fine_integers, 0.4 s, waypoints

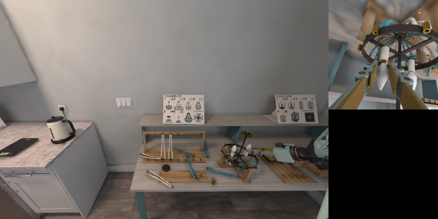R 747 -528 190, 70 41 -59, -51 86 -1, 31. Base. Camera 72 209 881, 91 -1 -42, -1 -100 0
74726,-52812,19003,-5890,21382,2874,3077,0,0,0

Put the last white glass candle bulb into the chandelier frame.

74624,-52811,18899,-5884,21388,2867,4203,1,1,-2
